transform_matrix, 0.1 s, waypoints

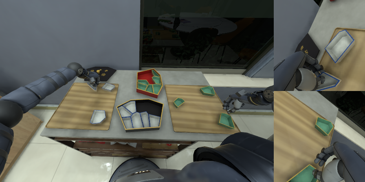R 266 -605 870, -21 10 -97, 88 -42 -23, 14, tips 15 33 124, 24 61 125, 6 61 125, -10 40 66, -22 39 60. L 708 141 846, 6 22 -97, -72 69 11, 0, tips 15 -40 124, 24 -54 125, 6 -54 125, -10 -41 65, -21 -39 59. Base. Head -16 49. Camera 126 -21 1370, 63 -18 -75, -27 -96 0
right matrix: 0.432 0.877 -0.208 0.266 0.902 -0.419 0.104 -0.605 0.004 -0.233 -0.973 0.870; gripper: 0.014; thumb: 0.015 0.033 0.124; index: 0.024 0.061 0.125; middle: 0.006 0.061 0.125; ring: -0.010 0.040 0.066; little: -0.022 0.039 0.060
left matrix: -0.693 -0.718 0.061 0.708 -0.692 0.687 0.220 0.141 -0.200 0.111 -0.974 0.846; gripper: 0.000; thumb: 0.015 -0.040 0.124; index: 0.024 -0.054 0.125; middle: 0.006 -0.054 0.125; ring: -0.010 -0.041 0.065; little: -0.021 -0.039 0.059
base: 0.000 0.000 0.000
head: -0.271 0.854

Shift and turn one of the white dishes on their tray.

right matrix: 0.429 0.879 -0.207 0.266 0.903 -0.417 0.102 -0.605 0.003 -0.231 -0.973 0.871; gripper: 0.013; thumb: 0.014 0.033 0.124; middle: 0.006 0.062 0.125; ring: -0.010 0.040 0.065
left matrix: -0.736 -0.674 0.068 0.703 -0.648 0.730 0.217 0.142 -0.196 0.116 -0.974 0.876; thumb: 0.017 -0.055 0.119; index: 0.023 -0.048 0.123; middle: 0.006 -0.047 0.122; ring: -0.010 -0.041 0.060; little: -0.020 -0.039 0.056
base: 0.000 0.000 0.001
head: -0.267 0.852
